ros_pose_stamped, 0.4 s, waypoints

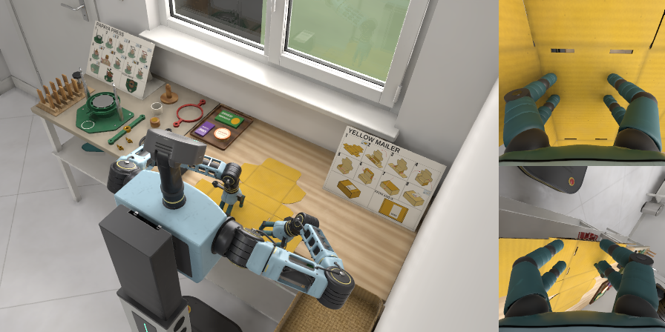R 342 -167 83, -5 62 -78, -36 72 59, 49, tips 18 -33 131, 19 33 131, -19 33 131, -19 -33 131. L 413 49 17, 0 0 -100, 100 0 0, 71, tips 18 44 131, 19 -43 131, -19 -43 131, -19 43 131. Base. Camera -531 -607 1492, 59 36 -72, 55 -84 3
right_pose: {position: {x: 0.3420, y: -0.1668, z: 0.0835}, orientation: {x: -0.184, y: 0.926, z: 0.327, w: 0.037}}
right_gripper: {position: 0.0494}
right_thumb: {thumb_x: 0.0184, thumb_y: -0.0330, thumb_z: 0.1311}
right_index: {index_x: 0.0186, index_y: 0.0326, index_z: 0.1308}
right_middle: {middle_x: -0.0186, middle_y: 0.0335, middle_z: 0.1312}
right_ring: {ring_x: -0.0186, ring_y: -0.0331, ring_z: 0.1311}
left_pose: {position: {x: 0.4128, y: 0.0485, z: 0.0169}, orientation: {x: 0.706, y: 0.708, z: 0.000, w: 0.001}}
left_gripper: {position: 0.0705}
left_thumb: {thumb_x: 0.0185, thumb_y: 0.0436, thumb_z: 0.1310}
left_index: {index_x: 0.0186, index_y: -0.0431, index_z: 0.1310}
left_middle: {middle_x: -0.0186, middle_y: -0.0430, middle_z: 0.1311}
left_ring: {ring_x: -0.0186, ring_y: 0.0427, ring_z: 0.1313}
base: {forward: 0.0000, left: 0.0000, turn_left: 0.000}

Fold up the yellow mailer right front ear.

right_pose: {position: {x: 0.3452, y: -0.1727, z: 0.0587}, orientation: {x: -0.039, y: 0.909, z: 0.414, w: 0.008}}
right_gripper: {position: 0.0499}
right_thumb: {thumb_x: 0.0184, thumb_y: -0.0331, thumb_z: 0.1312}
right_index: {index_x: 0.0186, index_y: 0.0327, index_z: 0.1308}
right_middle: {middle_x: -0.0186, middle_y: 0.0335, middle_z: 0.1308}
right_ring: {ring_x: -0.0186, ring_y: -0.0334, ring_z: 0.1308}
left_pose: {position: {x: 0.4125, y: 0.0482, z: 0.0099}, orientation: {x: 0.707, y: 0.708, z: 0.000, w: -0.001}}
left_gripper: {position: 0.0696}
left_thumb: {thumb_x: 0.0180, thumb_y: 0.0435, thumb_z: 0.1312}
left_index: {index_x: 0.0186, index_y: -0.0423, index_z: 0.1312}
left_middle: {middle_x: -0.0186, middle_y: -0.0443, middle_z: 0.1319}
left_ring: {ring_x: -0.0186, ring_y: 0.0440, ring_z: 0.1319}
base: {forward: 0.0000, left: -0.0001, turn_left: 0.000}
